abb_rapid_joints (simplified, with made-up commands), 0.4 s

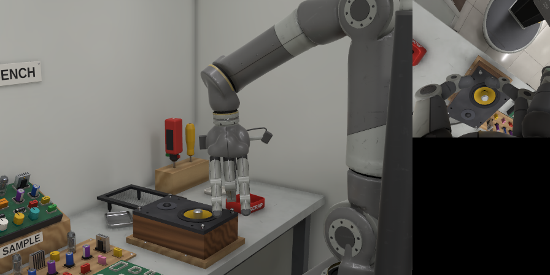R joints 7 -4 2 122 -26 77 -155, 416 -48 922, -6 -6 -100, -64 77 0, 22, tips 0 -27 158, 30 124 157, 0 18 160, -30 125 157. Torso joints 573. Base. Camera -342 869 1341, 66 -72 -23, -74 -68 1
MoveAbsJ [6.5,-4.5,1.5,122.4,-25.5,77.2,-155.2], v10, fine, tool0;
g_MoveTo 21.7;
Set_thumb [0.0,-27.5,157.7];
Set_index [30.3,124.2,157.1];
Set_middle [0.0,17.6,160.0];
Set_ring [-30.3,125.0,156.7];
Set_torso [573.0];
Set_base [0.0,0.0,0.0];

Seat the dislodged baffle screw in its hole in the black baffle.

MoveAbsJ [6.0,-3.0,2.2,122.1,-27.2,77.7,-153.5], v20, fine, tool0;
g_MoveTo 14.1;
Set_thumb [0.0,-20.1,157.8];
Set_index [30.3,124.6,156.8];
Set_middle [0.0,17.2,160.1];
Set_ring [-30.3,124.5,157.1];
